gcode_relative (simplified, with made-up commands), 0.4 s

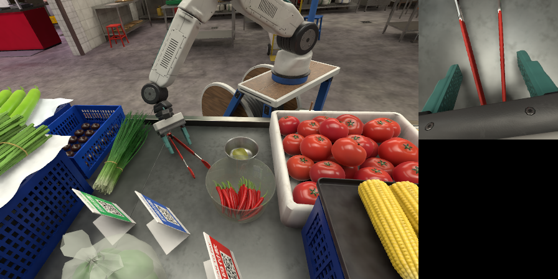R 230 -679 753, 59 0 -81, -1 -100 0, 70. Camera 795 -908 1277, -64 42 -64, 60 80 -7

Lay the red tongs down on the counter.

G91 G1 X-3.7 Y0.8 Z41.5
